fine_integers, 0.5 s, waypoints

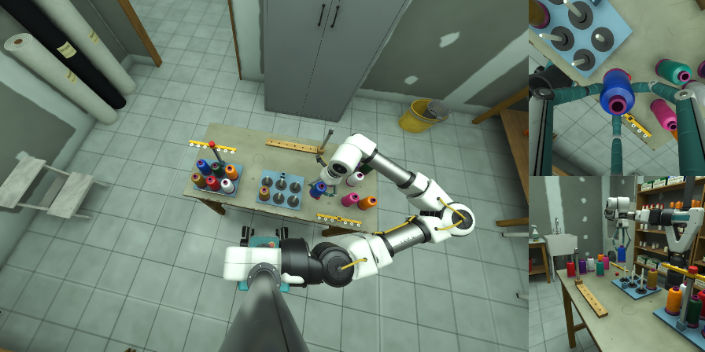R 344 -257 205, 0 -1 -100, 11 -99 1, 47, tips 0 -29 198, 26 16 199, -27 15 200. Base. Camera 74 -9 1033, 36 2 -93, 3 -100 -1
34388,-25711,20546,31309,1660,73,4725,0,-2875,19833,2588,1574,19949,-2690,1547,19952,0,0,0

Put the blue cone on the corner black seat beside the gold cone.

40317,-5663,23599,31369,1654,43,3280,0,-937,19276,-112,74,18948,209,47,18953,7,10,2
